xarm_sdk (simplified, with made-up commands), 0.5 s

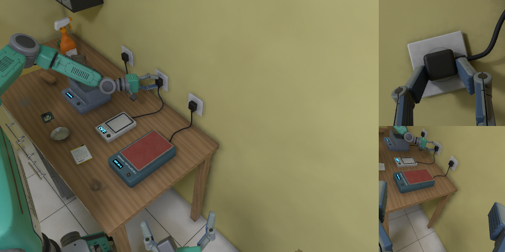R 370 -318 408, 44 86 -27, 90 -42 12, 116. L 689 416 131, 97 -24 -9, -9 3 -100, 40. Base. Camera 225 -530 965, 40 55 -73, 85 -53 6
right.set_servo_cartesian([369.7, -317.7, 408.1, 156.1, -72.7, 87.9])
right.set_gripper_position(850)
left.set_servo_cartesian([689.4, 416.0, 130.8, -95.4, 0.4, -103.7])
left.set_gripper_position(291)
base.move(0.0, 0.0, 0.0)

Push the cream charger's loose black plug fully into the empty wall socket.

right.set_servo_cartesian([372.5, -317.2, 407.4, 156.3, -72.6, 87.8])
left.set_servo_cartesian([687.7, 416.3, 130.8, -95.6, 0.6, -103.6])
left.set_gripper_position(221)
base.move(0.5, 0.0, 0.0)
